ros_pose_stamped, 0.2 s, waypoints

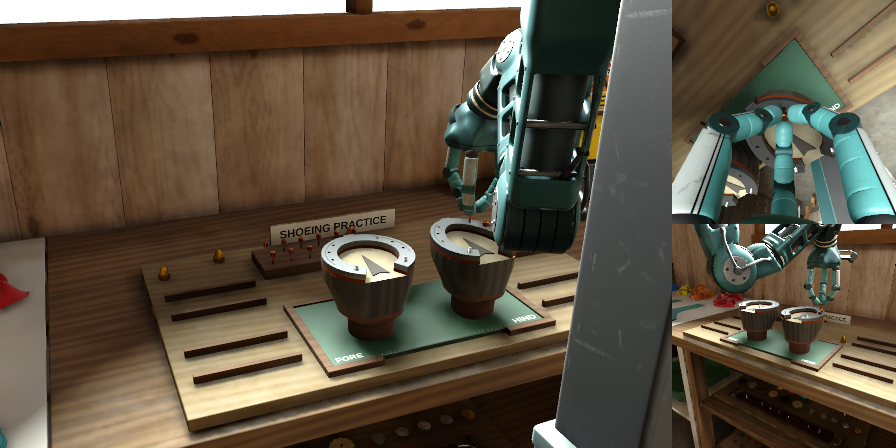R 414 -141 1043, 0 0 -100, -96 -30 0, 7, tips 0 -11 152, 11 7 152, -10 6 152. Base. Camera -417 442 1417, 85 -36 -38, -39 -92 0
pose: {position: {x: 0.4142, y: -0.1412, z: 1.0434}, orientation: {x: 0.805, y: -0.593, z: 0.000, w: 0.000}}
gripper: {position: 0.0074}
thumb: {thumb_x: 0.0000, thumb_y: -0.0113, thumb_z: 0.1521}
index: {index_x: 0.0114, index_y: 0.0066, index_z: 0.1519}
middle: {middle_x: -0.0100, middle_y: 0.0058, middle_z: 0.1524}
base: {forward: 0.0000, left: 0.0000, turn_left: 0.000}

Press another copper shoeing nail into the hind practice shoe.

pose: {position: {x: 0.4141, y: -0.1412, z: 1.0495}, orientation: {x: 0.803, y: -0.596, z: -0.001, w: -0.001}}
gripper: {position: 0.0000}
thumb: {thumb_x: 0.0000, thumb_y: -0.0021, thumb_z: 0.1475}
index: {index_x: 0.0001, index_y: 0.0004, index_z: 0.1457}
middle: {middle_x: 0.0024, middle_y: -0.0015, middle_z: 0.1452}
base: {forward: 0.0002, left: 0.0000, turn_left: 0.000}
